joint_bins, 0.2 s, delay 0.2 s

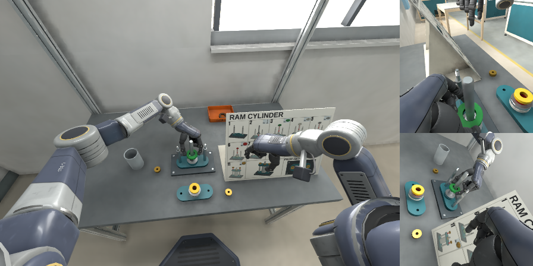R joints 87 51 -72 129 76 -90 -14, 347 -222 192, 0 0 -100, 71 71 0, 37, tips 15 11 124, 15 83 126, 6 43 74, -10 40 66, -21 39 60. L joints 9 73 -90 39 128 -87 -60, 469 -5 92, -54 2 -84, 7 100 -3, 28, tips 16 -16 125, 15 -75 125, 6 -44 68, -10 -42 60, -22 -40 55. Torso joints 591. Base. Head -5 50. Camera 110 -8 648, 64 -5 -77, -9 -100 0

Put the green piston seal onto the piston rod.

128 128 128 128 128 128 128 100 128 128 128 128 128 128 128 128 128 128 128 128 128 128 128 126 127 128 126 127 128 128 35 128 128 128 128 128 128 128 128 128 128 128 128 128 128 128 128 128 128 128 128 128
